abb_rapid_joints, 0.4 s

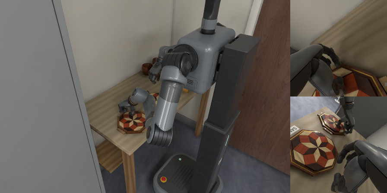R joints 24 65 -51 127 77 -50 -32, 408 -110 94, 0 1 -100, 8 100 1, 13, tips 17 26 108, 26 67 109, 6 44 75, -13 40 67. L joints -16 42 -40 123 -14 -62 64, 398 202 20, 1 1 -100, -99 -13 -1, 13, tips 17 -26 108, 26 -67 109, 6 -43 72, -13 -41 63. Torso joints 753. Base. Camera -315 878 868, 52 -62 -59, -77 -64 -1
T_ROB_R: MoveAbsJ [24.3,65.5,-51.1,127.1,76.6,-50.5,-32.3], vmax, fine, tool0;
T_ROB_R: g_MoveTo 12.9;
T_ROB_R: Set_thumb [17.0,25.8,108.0];
T_ROB_R: Set_index [25.7,66.5,109.0];
T_ROB_R: Set_middle [5.6,43.9,74.8];
T_ROB_R: Set_ring [-13.1,39.8,66.9];
T_ROB_L: MoveAbsJ [-16.4,42.5,-39.7,123.3,-14.1,-62.1,64.1], vmax, fine, tool0;
T_ROB_L: g_MoveTo 12.8;
T_ROB_L: Set_thumb [17.1,-25.9,107.8];
T_ROB_L: Set_index [25.8,-67.1,109.5];
T_ROB_L: Set_middle [5.6,-43.3,72.2];
T_ROB_L: Set_ring [-13.2,-40.6,63.1];
Set_torso [752.5];
Set_base [0.0,0.0,0.0];

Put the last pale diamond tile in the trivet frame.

T_ROB_R: g_MoveTo 12.8;
T_ROB_R: Set_thumb [16.9,26.0,108.0];
T_ROB_R: Set_index [25.4,66.0,109.0];
T_ROB_R: Set_middle [5.6,43.9,74.9];
T_ROB_R: Set_ring [-13.3,39.8,66.2];
T_ROB_L: MoveAbsJ [-16.4,42.6,-39.6,123.8,-13.8,-62.5,64.0], vmax, fine, tool0;
T_ROB_L: g_MoveTo 12.1;
T_ROB_L: Set_thumb [16.8,-26.1,107.7];
T_ROB_L: Set_index [25.8,-66.1,109.5];
T_ROB_L: Set_middle [5.6,-43.6,74.1];
T_ROB_L: Set_ring [-13.3,-40.0,66.7];
